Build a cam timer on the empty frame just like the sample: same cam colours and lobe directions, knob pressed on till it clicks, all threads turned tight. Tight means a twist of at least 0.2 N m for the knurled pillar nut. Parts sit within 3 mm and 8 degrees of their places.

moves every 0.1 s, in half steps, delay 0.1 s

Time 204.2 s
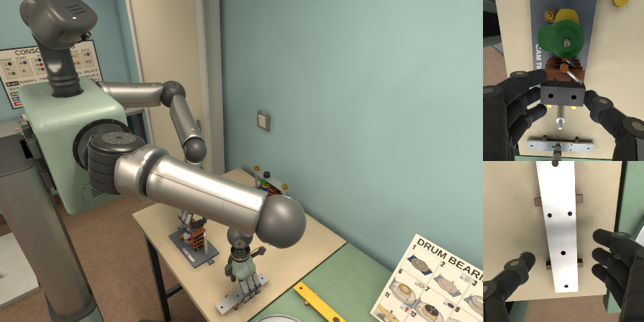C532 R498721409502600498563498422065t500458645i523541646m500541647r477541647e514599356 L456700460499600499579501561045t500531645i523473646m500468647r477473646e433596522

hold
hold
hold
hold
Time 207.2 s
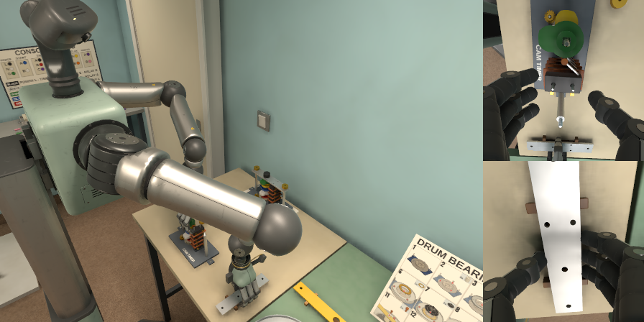C532 R499730409502600498562498422035t500473644i523526646m500526646r477526647e513605357 L456697460499600501579500561058t500538645i523464646m500462647r477464646e434593521

Rr500493498 L497498500
hold
hold
hold
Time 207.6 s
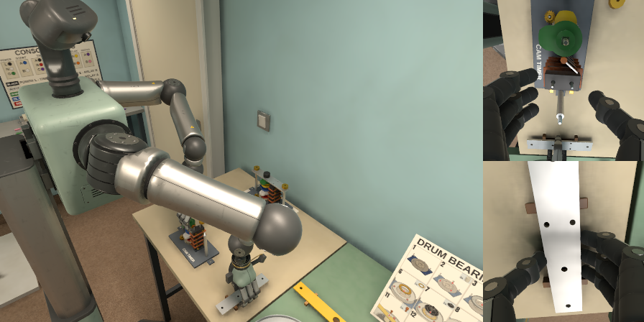C532 R499730409502600498562498422035t500473645i523526646m500526647r477526646e513605357 L456697460499600501579500561058t500538645i523463646m500463647r477464646e434593521

R496472501500506500500 L486490521500492500500
R494446505500512500500 L475482544500484500500
R491426514499522499500 L466480567499474499500
R485418522497530500500 L461482579499468499500
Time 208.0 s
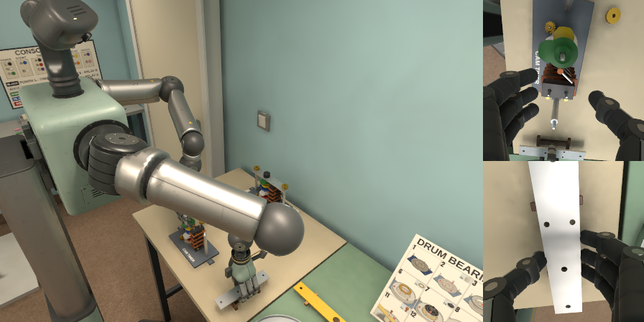C532 R498720410502600498555498416035t500473645i523526647m500526647r477526646e513601355 L452694468499600500572500569058t500538645i523463646m500463647r477464646e428592530

R479420533500534500500 L461486582500464500500
R476434539500536500500 L463490575500464500500
R473446541499536501500 L465492568500466500500
R471454545499534501500 L466492567500464500500
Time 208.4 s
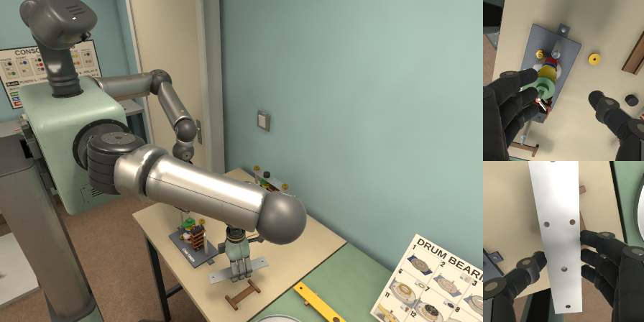C532 R493705418501600498530498405035t500473645i523526647m500526647r477526646e515597359 L444692485499600500551501586058t500538645i523463646m500463647r477464646e414590544

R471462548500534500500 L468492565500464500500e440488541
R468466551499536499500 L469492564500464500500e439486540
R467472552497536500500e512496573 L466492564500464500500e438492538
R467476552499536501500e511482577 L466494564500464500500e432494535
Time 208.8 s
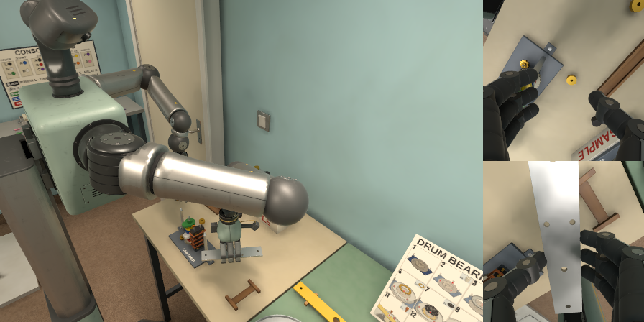C532 R487698429500600497504497400035t500473645i523526647m500526647r477526646e518596372 L438691499499600500525501597058t500538645i523463646m500463647r477464646e399588553

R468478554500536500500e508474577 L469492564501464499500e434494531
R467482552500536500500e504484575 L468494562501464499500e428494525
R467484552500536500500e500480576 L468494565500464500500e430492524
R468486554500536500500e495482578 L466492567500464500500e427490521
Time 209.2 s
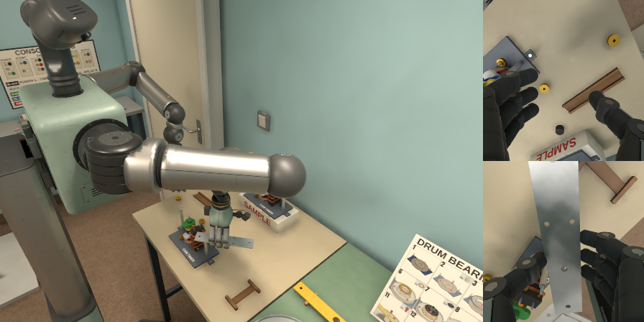C532 R480694441499600497477497403035t500473645i523526647m500526647r477526646e519592389 L431689513500600500498500600058t500538645i523463646m500463647r477464646e384586559

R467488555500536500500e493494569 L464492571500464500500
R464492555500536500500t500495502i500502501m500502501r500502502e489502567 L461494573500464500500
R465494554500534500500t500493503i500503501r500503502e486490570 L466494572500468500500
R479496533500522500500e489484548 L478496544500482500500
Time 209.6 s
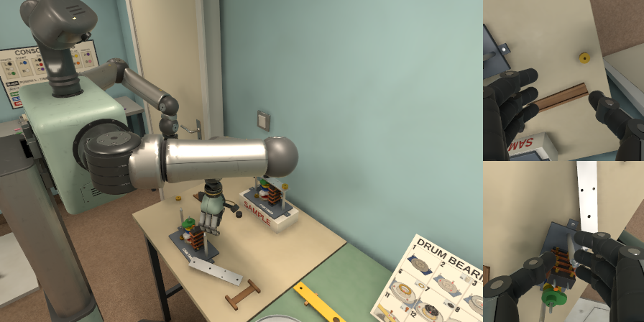C532 R472692454498600497452497413025t500479644i523522646m500521646r477522646e517590405 L424688530500600499471501596058t500538645i523463646m500463647r477464646e366584563

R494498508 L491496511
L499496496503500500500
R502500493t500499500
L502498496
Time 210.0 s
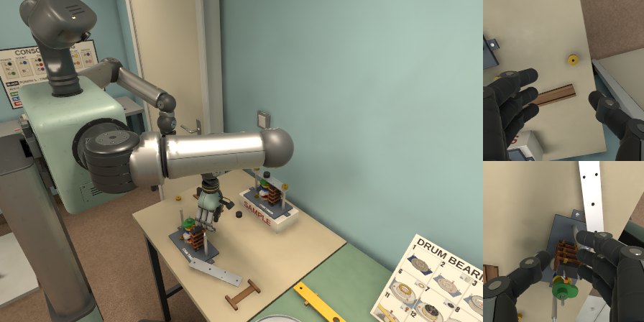C532 R472692455498600497449497414029t500476645i523523646m500523647r477523647e516589407 L423688531500600500469500595058t500538645i523463646m500463647r477464646e364584563

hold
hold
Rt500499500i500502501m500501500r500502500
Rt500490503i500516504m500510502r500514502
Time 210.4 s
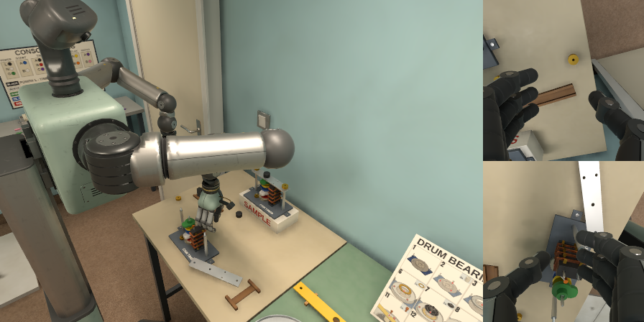C532 R472692455498600497449497414030t500475645i523523647m500523647r477523647e516589407 L423688532500600500469500595058t500538645i523463646m500463647r477464646e364584563

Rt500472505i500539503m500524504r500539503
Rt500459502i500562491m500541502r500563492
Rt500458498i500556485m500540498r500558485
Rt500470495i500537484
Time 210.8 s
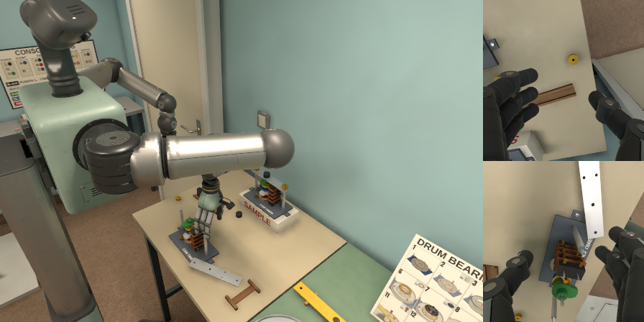C532 R472692455498600497449497414101t500441650i523580644m500560650r477580644e516589407 L423688531500600500469500595058t500538645i523463646m500463647r477464646e364584563

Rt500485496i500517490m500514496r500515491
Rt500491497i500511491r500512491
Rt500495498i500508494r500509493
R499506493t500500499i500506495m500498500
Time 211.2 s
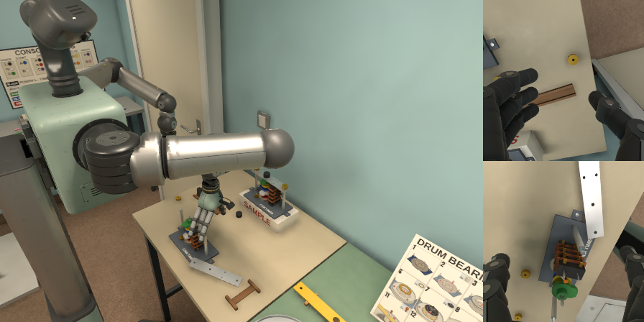C532 R472692455498600497449497414126t500424645i523599632m500573647r477600631e516589407 L423688531500600500469500595058t500538645i523463646m500463647r477464646e364584563

R495526477500502500500t500506500m500494500
R492550459501502499500t500509500m500491500
R490574442504504499500t500510500m500490500
R490590430504506499500t500510499m500490499
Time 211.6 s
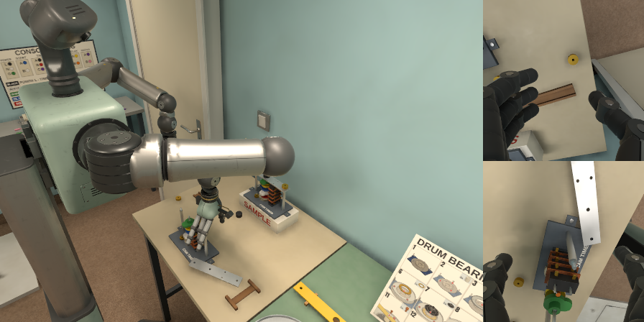C532 R470703447499600498447498415113t500433646i523602629m500564647r477602629e517596402 L423688532500600500469500595058t500538645i523463646m500463647r477464646e364584563

R490590430503506497500t500508499m500490499
R490582439t500507500m500489500e495550462
R493566460501502499500t500506500m500489500e494536476
R497548479t500507500m500489499
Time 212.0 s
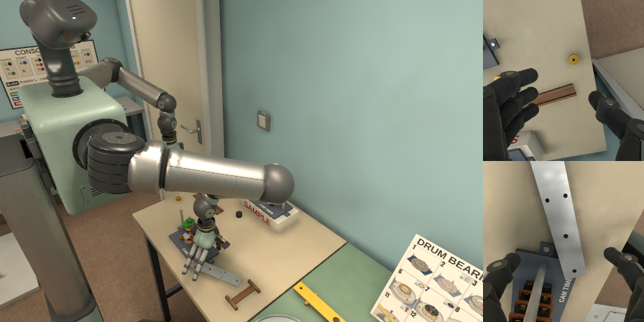C532 R469721435500600499445500417092t500442645i523602629m500551647r477602629e516608394 L423688531500600500469500595058t500538645i523463646m500463647r477464646e364584563

R498524491t500508500m500488494
Rt500508499m500488489
Rt500509500m500489486
Rt500509497m500496494
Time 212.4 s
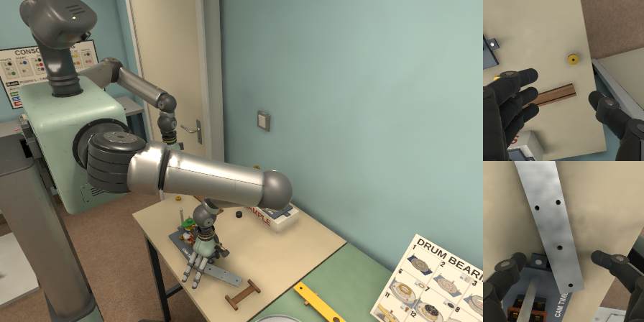C532 R469724434500600500445500417067t500450645i523602629m500535636r477602629e515610393 L423688531500600500469500595058t500538645i523463646m500463647r477464646e365584563

Rt500509493m500497494
Rt500509490m500499497
Rt500509488
Rt500504493
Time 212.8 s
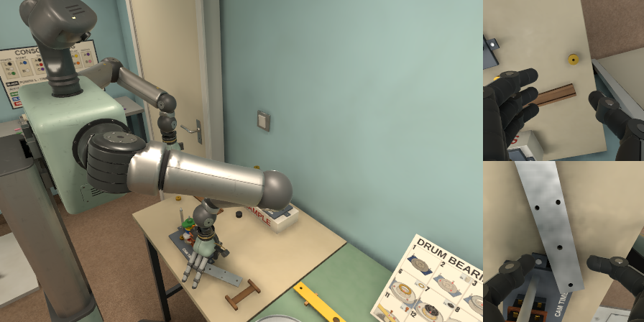C532 R469724434500600500445500417052t500462636i523602629m500532631r477602629e515610393 L423688531500600500469500595058t500538645i523463646m500463647r477464646e365584563

Rt500503495
Rt500502497
Rt500502499m500499500
Rt500501503i500498502m500496499r500499501
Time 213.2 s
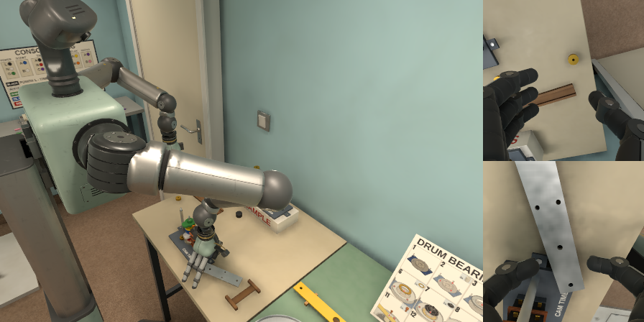C532 R469724434500600500445500417048t500466630i523602629m500532630r477602629e515610393 L423688531500600500469500595058t500538645i523463646m500463647r477464646e364584563

Rt500500501i500501500m500500501r500500499
Rt500501498m500501500
hold
Rr500504496
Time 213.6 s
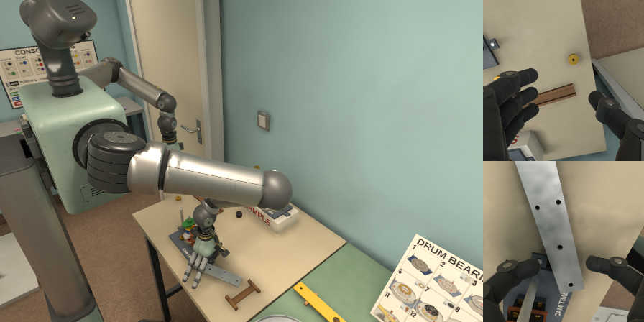C532 R469724434500600500445500417047t500467629i523602630m500531631r477599633e515610393 L423688531500600500469500595058t500538645i523463646m500463647r477464646e364584563

Rr500504496
hold
R499502499
R500512503501502501500
R501518504
Rr500504496
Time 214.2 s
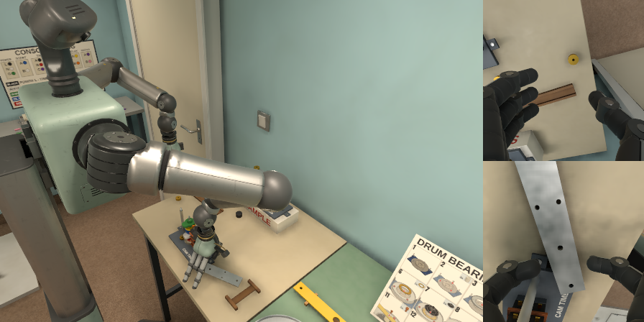C532 R469726435500600500444500417047t500467629i523601630m500532630r477599632e515611393 L423688531500600500469500595058t500538645i523463646m500463647r477464646e364584563

R499502499501500499500
hold
Rr500504496
Rt500499501i500501499m500501501r500503498
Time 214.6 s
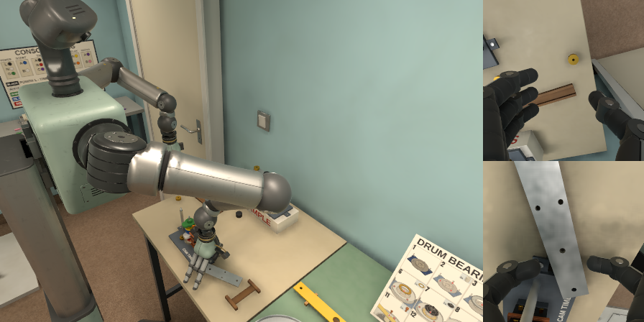C532 R469727435500600501444500417047t500467629i523601630m500532630r477599633e514611393 L423688531500600500469500595058t500538645i523463646m500463647r477464646e364584563

Rt500495507i500498502m500505506r500501500
Rt500483515i500488509m500521515r500492506
Rt500465516i500479514m500532516r500482512
Rt500465510i500480512m500534509r500477513
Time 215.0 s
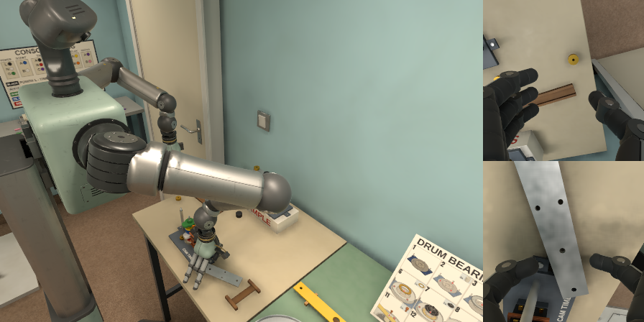C532 R469727435500600501444501417070t500457639i523595636m500545642r477595636e514611393 L423688531500600500469500595058t500538645i523463646m500463647r477464646e364584563

Rr500484508
Ri500491504r500493502
Rt500494499i500494502m500503500r500495501
Rt500497499m500501500r500503497
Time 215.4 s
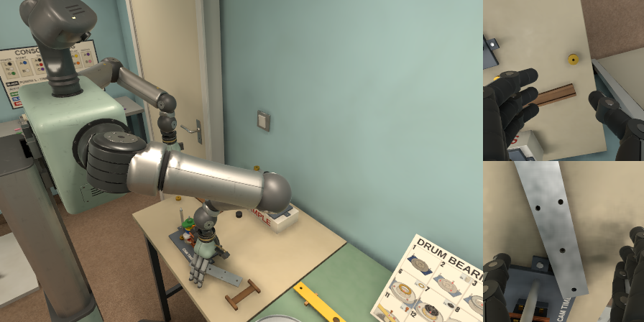C532 R469727435500600501444501417126t500427646i523577646m500573647r477570650e514611393 L423688531500600500469500595058t500538645i523463646m500463647r477464646e364584563

Rt500502499i500496500m500497500r500503496
R500498497500498500500t500507500i500494500m500493500r500500496
R503498497500496500500t500509500i500491500m500491500r500495497
R503500497500494500500t500510500i500490500m500490500r500492499
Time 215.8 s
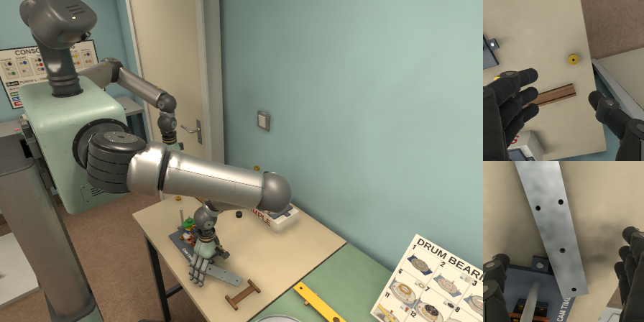C532 R469727435500600501445500417121t500430645i523570647m500569647r477568648e515611392 L423688531500600500469500595058t500538645i523463646m500463647r477464646e364584563

R502500496500494500500t500509499i500490500m500490499r500490499
R502498496500494500500t500508500i500490500m500490500r500490500
R503498497500496500500t500506500i500489500m500490500r500489500
R503498497500496500500t500506500i500488500m500489500r500489500
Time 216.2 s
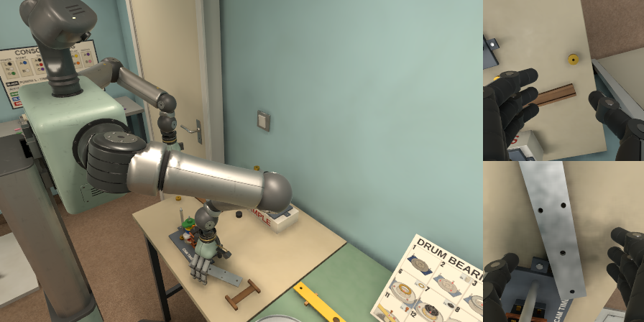C532 R470727435500600500449500414099t500440645i523557647m500556647r477557647e515611392 L423688531500600500469500595058t500538645i523463646m500463647r477464646e364584563

R502498496500494500500t500506500i500488500m500489500r500489500
R502498496500494500500t500507500i500489500m500489500r500489500
R502500496500496500500t500508499i500489500m500489500r500489500
R502500496500496500500t500509500i500495500m500495500r500495500
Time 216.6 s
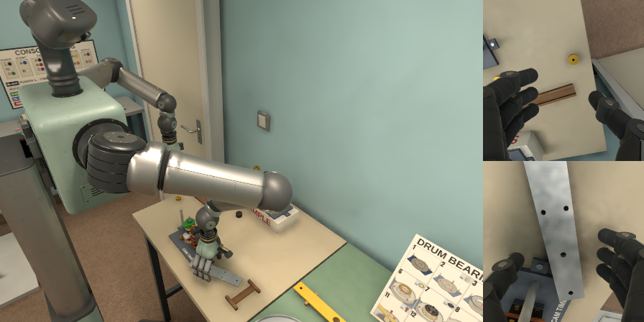C532 R471727434500600500452500412079t500446646i523543647m500543647r477543647e515610392 L423688531500600500469500595058t500538645i523463646m500463647r477464646e364584563

R502498496500494500500t500510500i500495500m500495500r500495500
R503498497500494500500t500510500m500498500
R503498497500496500500t500499500i500499500m500499500r500499500
R502498496500496500500t500503499i500496499m500496499r500496499
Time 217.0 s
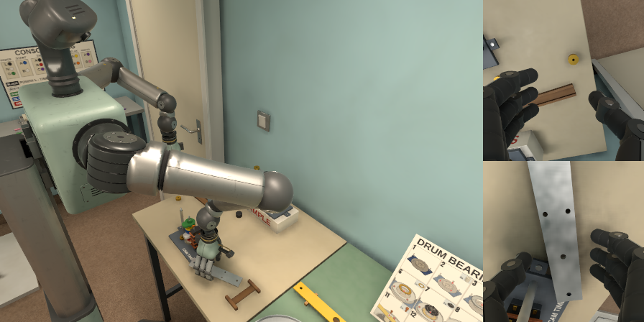C532 R471727434500600500455500411064t500456645i523538647m500538647r477538647e515609391 L423688531500600500469500595058t500538645i523463646m500463647r477464646e364584563

R502500496500494500500i500499500m500499500r500499500e499508487
R503500497500494500500t500504500e498512483
R502498496500496500500t500501500e498510486
R500498497t500505500i500498500m500498500r500498500e500502494
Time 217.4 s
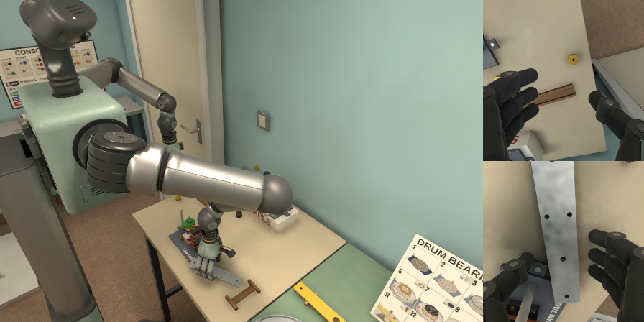C532 R472727434500600500459500409061t500458645i523536647m500537647r477537647e515611388 L423688531500600500469500595058t500538645i523463646m500463647r477464646e364584563

Rt500502500i500501500m500501500r500501500
Rt500502500i500499500m500499500r500499500
Rt500501500i500501500m500501500r500501500
hold
Rt500501500
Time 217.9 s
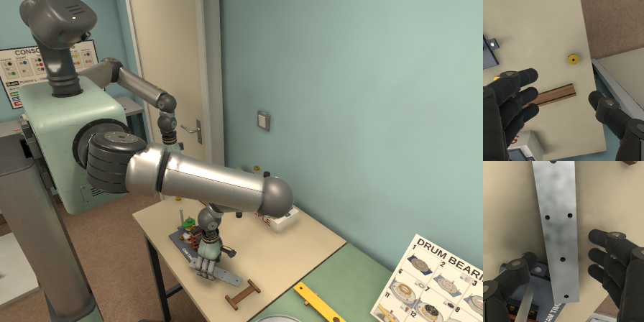C532 R472727433500600500459500409059t500461645i523536647m500537647r477537647e515611388 L423688531500600500469500595058t500538645i523463646m500463647r477464646e364584563

R500500497
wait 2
R500510500
R500520500
R499520499501500501500
R497512500
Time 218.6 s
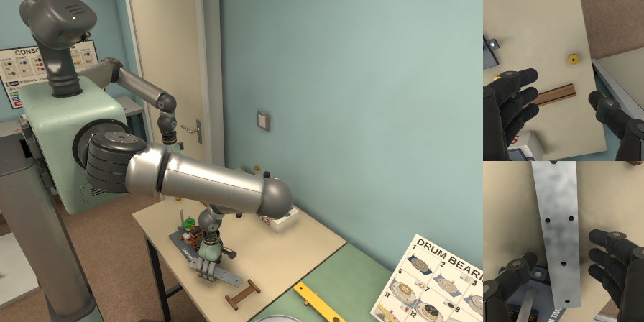C532 R472730434499600500459500409059t500461645i523537647m500537647r477537647e514613388 L423688531500600500469500595058t500538645i523463646m500463647r477464646e364584563

R499506499
hold
hold
Rt500504500i500497500m500497500r500496500
Rt500507500i500493500m500493500r500493500
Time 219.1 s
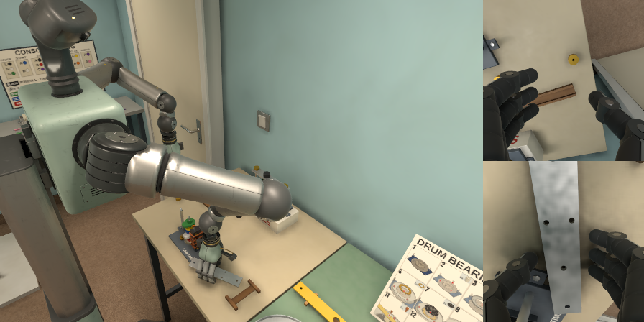C532 R472731434499600500459499409058t500461645i523537646m500537647r477536647e514613388 L423688531500600500469500595058t500538645i523463646m500463647r477464646e365584563

Rt500510500i500490500m500490500r500490500
Rt500512500i500488500m500488500r500489500
Rt500510500i500495500m500495500r500495500
R499502499t500505500i500495500m500495500r500495500
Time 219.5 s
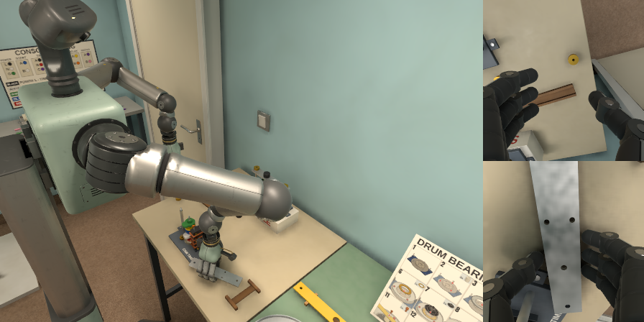C532 R472730434499600500459500409039t500470645i523527646m500527647r477526647e514613388 L423688531500600500469500595058t500538645i523463646m500463647r477464646e365584563

Rt500501500i500499500m500499500r500499500
Rt500505498i500497499m500496499r500496499
Rt500511497i500495499m500495499r500494498
Rt500514496i500494499m500493499r500492498
Ri500494499m500494499
Ri500493499m500493499
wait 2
Lt500502500i500496501m500498500r500496501
Lt500511503i500483502m500489502r500482502
Lt500524503i500462499m500476502r500462499
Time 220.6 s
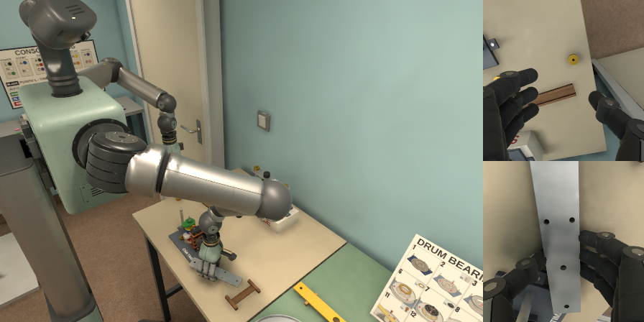C532 R472731434499600500459500409035t500472645i523525646m500525647r477525646e514613388 L423688531500600500469500595059t500539645i523461647m500462647r477462647e365584563

Lt500529501i500443485m500472501r500443485
Lt500526498i500457486m500474498r500458486
Li500472484r500472484
Lt500511497i500488490m500492498r500487490
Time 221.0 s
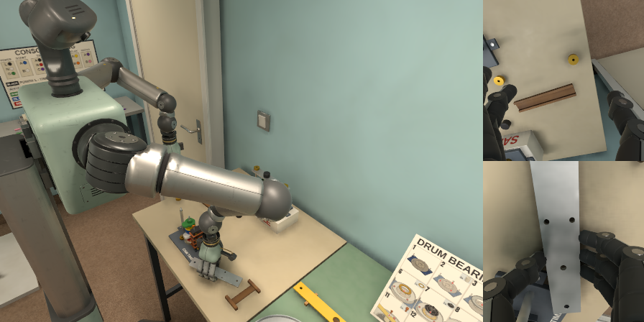C532 R472731434499600500459500409035t500472645i523525646m500525647r477525646e514613388 L423688531500600500469500595119t500568647i523406636m500431648r477407637e365584563

Li500495496
hold
R499486499 L499512501t500498500i500496496m500503500
R499462499 L497538506500496500500t500493500m500507500
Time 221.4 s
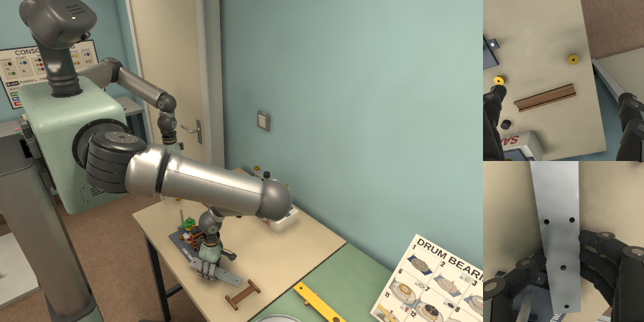C532 R472730434499600500459500409035t500472645i523525646m500525647r477525646e514613388 L423688531500600500469500595126t500575645i523399631m500426647r477398629e365585563

R500432500 L495564513500494500500t500490500m500509500
R499408499 L494586517500492500500t500489499m500510499
R497398500 L494596517500490500500t500491499m500510499
R499394499e514434501 L494596517500490500500t500492500m500511500e517546492
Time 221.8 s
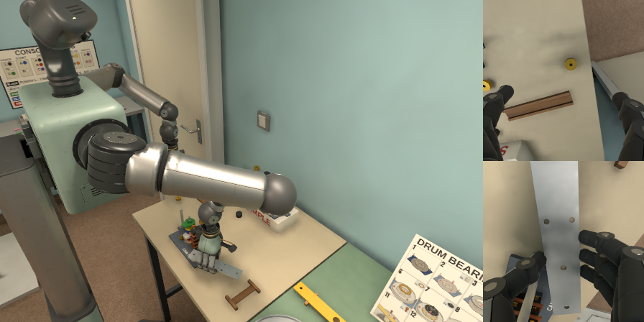C532 R472714434499600501459500409035t500472645i523525647m500525647r477525646e517603385 L422704534499600500464500593108t500564645i523398629m500438647r477398629e366594562

R494406514497504500500e510438526 L494584514501492499500t500494500m500511500e516538494
R485426543497512500500 L495566507501494499500t500494500m500511500
R476450571496520498500 L497542503t500493500m500511500
R471472589494526497500e481486615 Lt500493499m500511500
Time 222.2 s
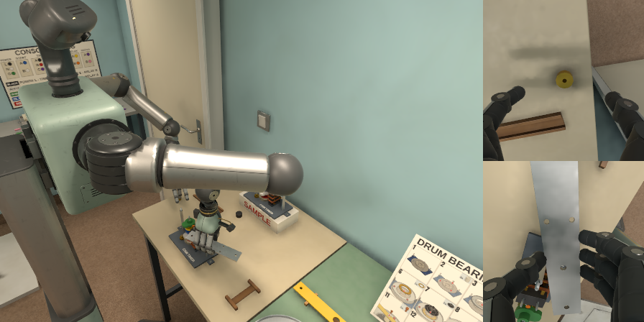C532 R471696440499600500453500412035t500472645i523525647m500525647r477525646e518593396 L422721537499600500459500591087t500557645i523398629m500451647r477398629e369601560

R466486599494532497500e471476628 L499502501t500492499m500512500
R467492601496534498500e464478615 Lt500491500m500505500
R469494596496532498500e457490602 Lt500491500m500505500
R471494587496528498500e455484590 Lt500491500m500504500
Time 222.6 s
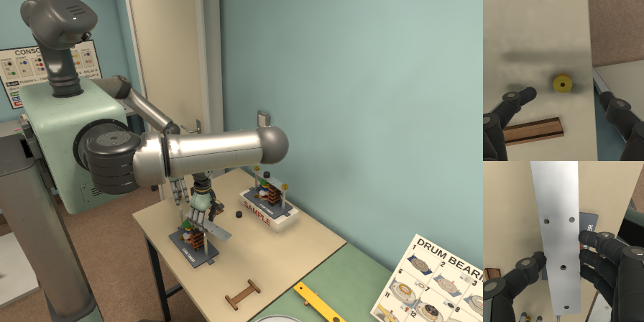C532 R463693462500600496434497425035t500472645i523525647m500525647r477525646e510590422 L422722538500600500459500591069t500548645i523398629m500462647r477398629e369601560

R476498574499522499500e459484573 Lt500491500
R482504554501514499500e470498547 Lt500495500
R490504531500508500500e482508525 Li500501501m500507499r500501501
R495500510e494502508 Li500499500m500501500r500499500
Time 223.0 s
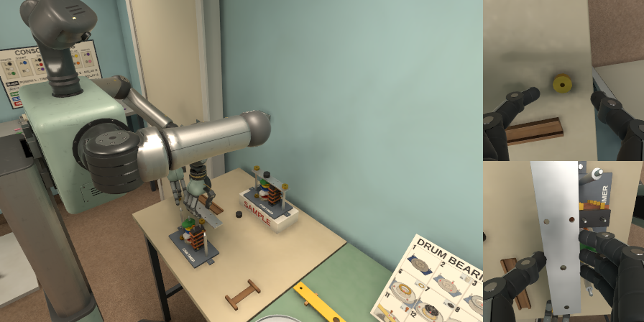C532 R458694477500600494423497436035t500472645i523525647m500525647r477525646e503588434 L422722538500600500459500591057t500540645i523398629m500466647r477398629e370601560

R499500499e500502500 Lt500496500
Li500501501m500503500r500501501
Lt500492499i500506505m500511498r500504504
Lt500498500i500501500m500498500r500499499
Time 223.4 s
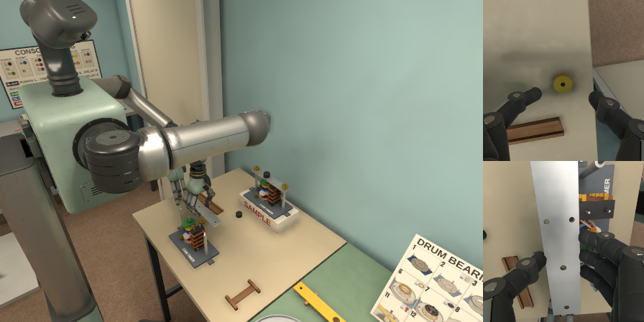C532 R458694478500600494423496436035t500472645i523525647m500525647r477525646e503589434 L422722537500600500459500591051t500537645i523398629m500469646r477399630e369601560

L500498497i500499499
L503498494
Lr500499499
hold
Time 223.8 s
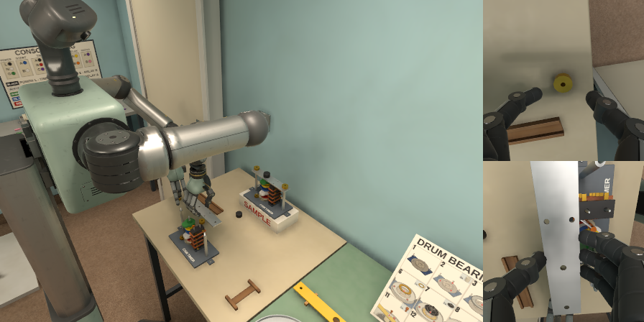C532 R458694478500600494423496436035t500472645i523525647m500525647r477525646e503589434 L422722537500600500459500591051t500535645i523398629m500467646r477397629e370601560

hold
R481500482
R463502466501502499500
R456502459
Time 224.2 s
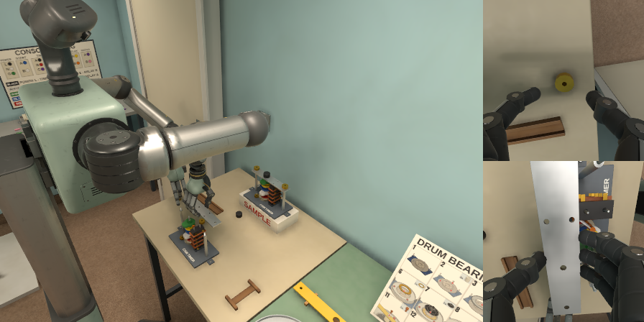C532 R456694475500600494423496436035t500472645i523525647m500525647r477525646e503590434 L422722537500600500459500591052t500535645i523398629m500466646r477398629e370601560

R459502461500502497500
R474506475499500499500
R492508491
R500504497
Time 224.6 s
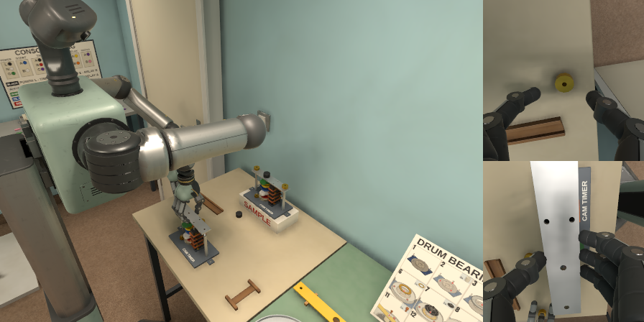C532 R449695469501600494422497437035t500472645i523525647m500525647r477525646e502592435 L422722537500600500459500591052t500535645i523398629m500466646r477398629e370601560

hold
hold
hold
hold
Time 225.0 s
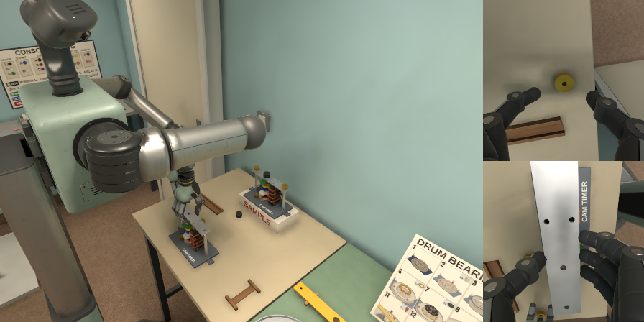C532 R449696469501600494422497437035t500472645i523525647m500525647r477525646e502592435 L422722537500600500459500591052t500535645i523398629m500466646r477398629e370601560

hold
R500500500
R500502500499500501500
R500504497
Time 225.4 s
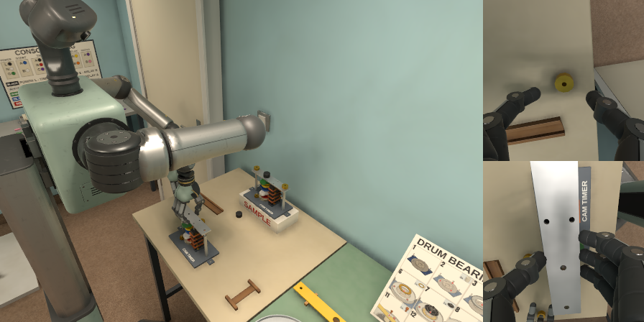C532 R449696470501600494422496437035t500472645i523525647m500525647r477525646e501592435 L422722537500600500459500591052t500535645i523398629m500466646r477398629e370601560

R500506497
R500508497
R499508496
R499506496
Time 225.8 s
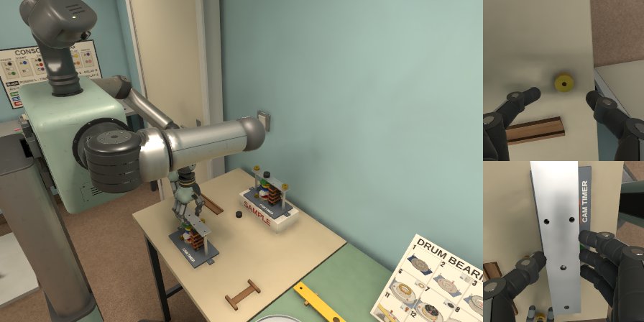C532 R449698470501600493422496437035t500472645i523525647m500525647r477525646e501593435 L422722537500600500459500591052t500535645i523398629m500466646r477398629e370601560

R499506499e497498506
R500508497
R500508497
R500506497
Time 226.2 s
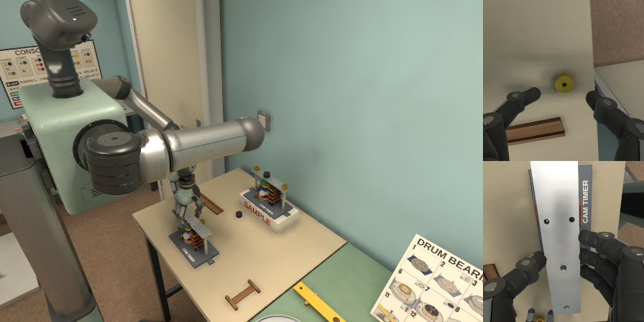C532 R449700470501600493422496437035t500472645i523525647m500525647r477525646e501594436 L422722537500600500459500591052t500535645i523398629m500466646r477398629e370602560

R499508496
R499506496
Rt500512497i500493498m500493498
hold
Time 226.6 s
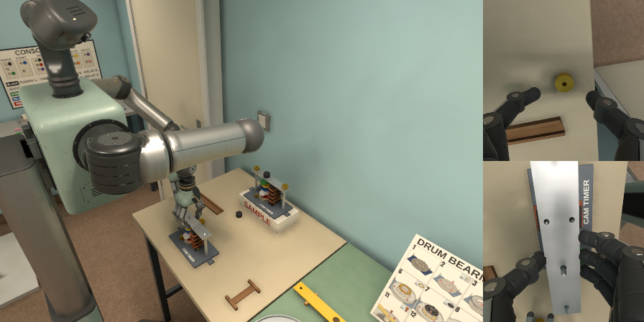C532 R449702470501600493422496437035t500472645i523525646m500525647r477525646e501595436 L422722537500600500459500591052t500535645i523398629m500466646r477398629e370602560

hold
Rt500506499i500496499m500496499r500497500 L500522497t500496500m500503500
R500496497t500501500i500501500m500500501r500501500 L500542497t500493500m500507500
R500494497t500499500m500501500 L497540497t500490500m500510500
R500492497i500501500m500501500 L499524499t500488500m500512500
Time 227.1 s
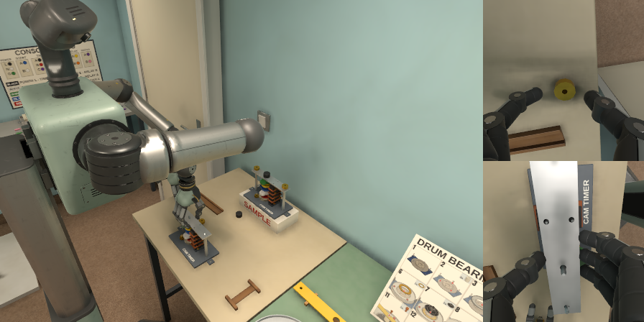C532 R449701470501600493422496437038t500471645i523526647m500526647r477526647e501595436 L422729537499600500459500591041t500530645i523398629m500472647r477398629e372606559

R500490497t500499500i500501500m500501500r500501500 L500512497t500488500m500512500
R500486497i500502500m500501500 L500502497t500497499m500503499
R499478496t500495500i500505500m500505500r500505500 Lt500494498i500504503m500508497r500504503
R499472499i500506500m500507500r500507500 Lt500491497i500506505m500513496r500506505
